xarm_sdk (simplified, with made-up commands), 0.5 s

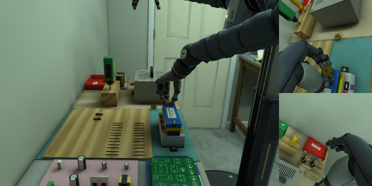R 484 -156 437, 0 0 -100, 100 0 0, 96, tips 15 -12 123, 21 106 124, 4 106 125, -13 107 122, -28 104 102. L 378 215 98, 0 0 -100, -65 76 0, 18, tips 16 -30 124, 24 -63 125, 6 -64 125, -10 -40 63, -21 -39 57. Base. Camera 443 1026 430, 6 -93 -35, -100 -6 1
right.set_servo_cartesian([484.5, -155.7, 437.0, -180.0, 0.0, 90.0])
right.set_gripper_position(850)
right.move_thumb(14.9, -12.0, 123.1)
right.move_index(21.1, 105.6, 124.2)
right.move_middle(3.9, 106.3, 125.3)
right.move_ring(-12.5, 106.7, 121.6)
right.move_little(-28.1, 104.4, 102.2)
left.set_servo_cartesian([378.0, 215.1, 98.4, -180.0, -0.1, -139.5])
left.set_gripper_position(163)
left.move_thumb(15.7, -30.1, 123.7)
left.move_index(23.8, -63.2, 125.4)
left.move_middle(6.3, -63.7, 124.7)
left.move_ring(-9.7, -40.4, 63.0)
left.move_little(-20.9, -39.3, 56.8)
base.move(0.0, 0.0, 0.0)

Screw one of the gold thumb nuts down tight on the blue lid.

right.set_servo_cartesian([484.4, -155.7, 436.7, -180.0, 0.0, 90.0])
left.set_servo_cartesian([378.2, 215.4, 98.4, -180.1, 0.0, -176.1])
left.set_gripper_position(19)
left.move_thumb(17.1, -52.7, 115.7)
left.move_index(22.1, -49.0, 120.5)
left.move_middle(5.4, -53.1, 119.7)
left.move_ring(-9.7, -40.9, 57.9)
left.move_little(-20.5, -40.3, 53.6)
